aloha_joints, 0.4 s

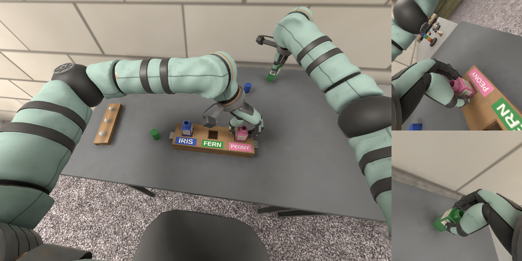R joints 85 33 -42 51 62 -102 93, 741 -229 57, 0 0 -100, 82 -57 0, 23, tips 13 22 104, 20 58 105, 5 57 105. L joints 91 36 -66 108 105 -69 18, 417 -82 64, 0 0 -100, 0 100 0, 36, tips 13 -15 104, 20 -63 105, 6 -64 105. Torso joints 171. Base. Head 8 45. Camera 187 11 421, 52 10 -85, 13 -99 -3
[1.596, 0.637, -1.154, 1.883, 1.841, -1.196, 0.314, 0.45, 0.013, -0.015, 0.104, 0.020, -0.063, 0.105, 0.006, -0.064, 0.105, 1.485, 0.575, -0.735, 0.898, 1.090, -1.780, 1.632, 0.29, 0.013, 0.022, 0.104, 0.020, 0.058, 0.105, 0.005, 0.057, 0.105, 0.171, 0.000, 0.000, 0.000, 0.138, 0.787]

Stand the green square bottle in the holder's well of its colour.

[1.640, 0.654, -1.135, 1.889, 1.895, -1.218, 0.330, 0.45, 0.013, -0.015, 0.104, 0.020, -0.064, 0.105, 0.006, -0.064, 0.105, 1.486, 0.604, -0.711, 0.963, 1.129, -1.826, 1.610, 0.10, 0.014, 0.037, 0.100, 0.019, 0.050, 0.103, 0.005, 0.050, 0.102, 0.171, 0.000, 0.000, 0.000, 0.138, 0.786]
